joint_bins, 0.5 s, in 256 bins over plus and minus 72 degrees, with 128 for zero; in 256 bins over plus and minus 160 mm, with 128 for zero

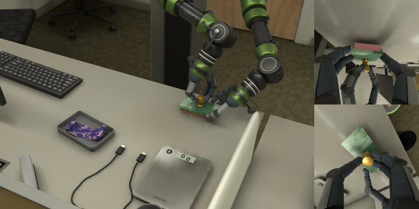R joints -42 21 59 -38 -90 -76, 489 60 65, -1 1 -100, -52 86 1, 18, tips 0 -17 144, 12 18 146, -12 18 146. L joints 7 14 53 63 -63 136, 510 105 35, -29 -63 -72, 91 -42 0, 60, tips 0 39 146, 12 -40 146, -12 -37 146. Torso joints 725. Base. Camera 1580 -72 907, -78 -1 -62, -1 100 0

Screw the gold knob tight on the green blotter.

137 148 95 172 103 214 7 128 128 128 128 128 128 128 128 128 128 128 128 128 128 128 91 128 128 128 128 128 128 128 128 128 128 128 128 128
